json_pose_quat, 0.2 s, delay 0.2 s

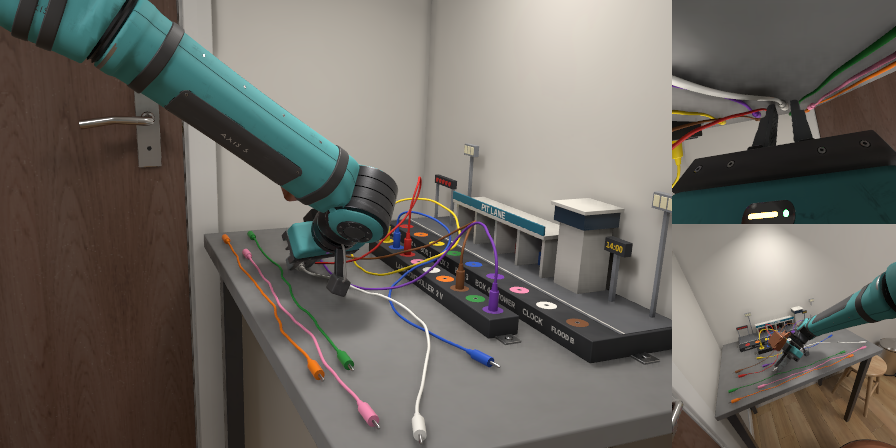R 563 221 17, -16 80 -58, -98 -20 0, 19. Camera 292 -757 342, 31 92 -25, 95 -32 1
{"arm": {"position": [0.563, 0.221, 0.017], "rotation": [0.291, -0.688, 0.564, 0.353], "gripper": 0.019}}

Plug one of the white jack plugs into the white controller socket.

{"arm": {"position": [0.563, 0.220, 0.015], "rotation": [0.293, -0.686, 0.563, 0.356], "gripper": 0.000}}
